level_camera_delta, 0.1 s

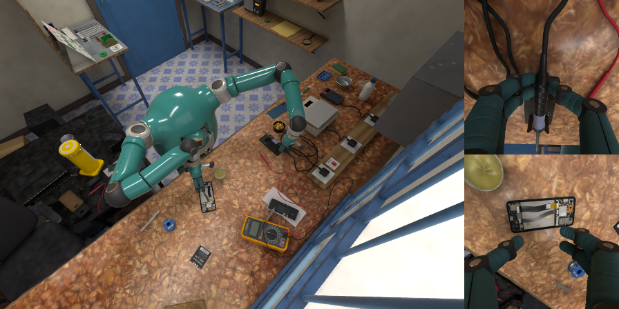R -182 947 436, 5 98 -21, 20 -22 -96, 49, tips 0 -34 145, 12 33 147, -12 33 147. L 246 1003 656, -8 99 10, -76 0 -66, 13, tips 0 16 145, 12 -15 146, -12 -15 147. Base. Camera 1054, -3 85 53, 100 4 0

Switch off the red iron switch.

R500501500500500500501t500500500i500501500m500500500 L497507502496501497487t500476488i500520491m500520492 B500500500
